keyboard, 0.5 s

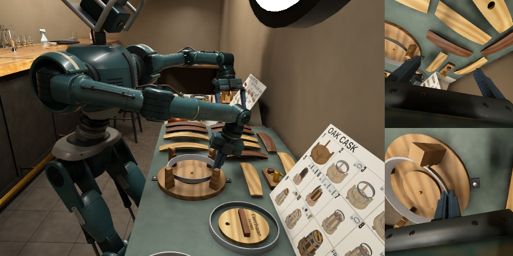R 103 474 845, -30 96 0, 96 30 1, 3. L 182 328 1110, 16 90 -40, 93 0 38, 110. Base. Camera 531, 1 36 93, 100 -4 0

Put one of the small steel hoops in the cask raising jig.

R> a1 f22 z16
